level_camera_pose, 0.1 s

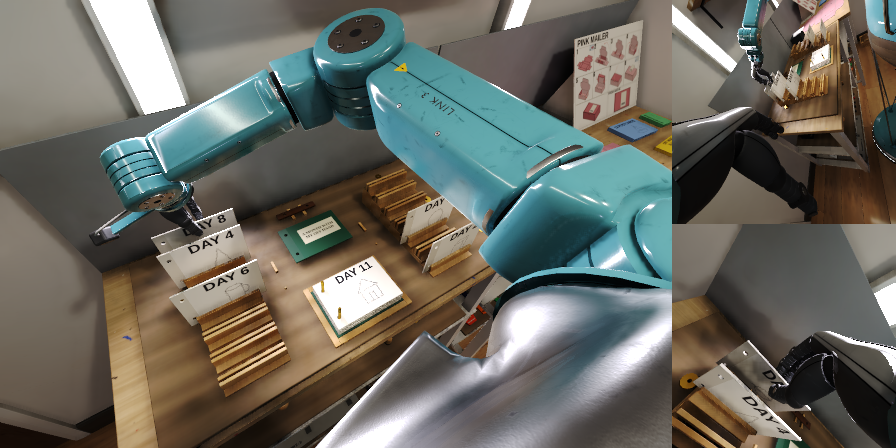R -263 423 384, 15 99 9, -51 0 86, 14, tips 15 33 124, 22 61 125, 4 61 125. L -448 334 -78, 0 100 0, -31 0 -95, 96, tips 15 12 123, 21 -106 124, 4 -106 125. Base. Head -42 48. Camera 1389, 0 74 67, 100 0 0
R434606346515599509449500586014t500500500i500500500m500500500 L388583231500600500469500405096t500500500i500500500m500500500 B500500500 E500500

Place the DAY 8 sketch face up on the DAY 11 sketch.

R434606346515599509449500586001t501509499i500496500m500494499
